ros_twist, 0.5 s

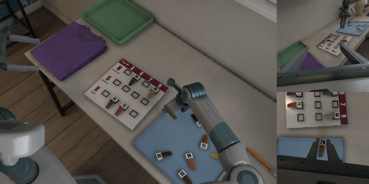R 629 -77 79, 5 36 -93, 99 -16 -1, 27. L 371 457 258, 74 -58 -34, -65 -75 -14, 128. Base. Camera 100 -334 1103, 42 34 -84, 66 -75 2

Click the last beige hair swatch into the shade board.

right_twist: {linear: {x: 0.074, y: 0.194, z: -0.006}, angular: {x: 0.00, y: 0.01, z: -1.42}}
right_gripper: {position: 0.017}
left_twist: {linear: {x: 0.000, y: 0.000, z: 0.000}, angular: {x: 0.00, y: 0.00, z: 0.00}}
left_gripper: {position: 0.128}
cmd_vel: {linear: {x: 0.000, y: 0.000}, angular: {z: 0.000}}
